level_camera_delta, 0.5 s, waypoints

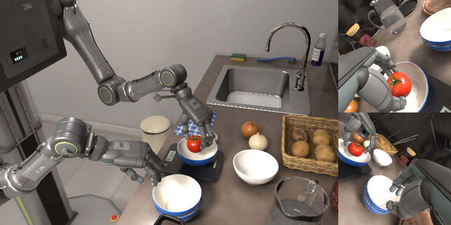R -99 561 575, 25 97 4, 95 -25 17, 21, tips 18 36 148, 25 75 149, 4 75 149, -15 76 145, -33 78 130. L 58 620 806, 0 100 0, -71 0 70, 60, tips 18 -17 148, 28 -95 149, 7 -95 149, -12 -50 70, -26 -48 64. Camera 736, -3 52 85, 100 6 0

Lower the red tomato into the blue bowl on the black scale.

R501501501500500500501t500499501i500500500r500500500l500500500 L501509502500500500485t501495500i500503500m500502499r500500500l500500500
